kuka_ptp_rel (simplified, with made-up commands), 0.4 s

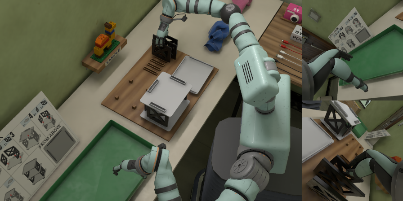R joints 69 87 -69 64 -66 87 68, 519 -476 122, 0 1 -100, 34 94 1, 2, tips 13 31 104, 18 46 105, 3 47 105. L joints 52 75 -13 125 106 -115 89, 483 284 245, 0 0 -100, -100 0 0, 81, tips 13 10 103, 18 -89 104, 3 -90 105. Torso joints 191. Base. Camera 308 810 1478, 11 -57 -82, -98 -21 1

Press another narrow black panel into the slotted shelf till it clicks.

R: PTP_REL {A1 2.09, A2 1.13, A3 0.18, A4 0.41, A5 -1.35, A6 2.37, A7 0.69}
R: GRIP(0.0)
R: SET_thumb({thumb_x 0.2, thumb_y -1.0, thumb_z 0.6})
R: SET_middle({middle_x -0.2, middle_y -1.4, middle_z 0.6})
L: PTP_REL {A1 -0.05, A2 0.03, A3 0.05, A4 0.04, A5 0.01, A6 0.03, A7 0.00}
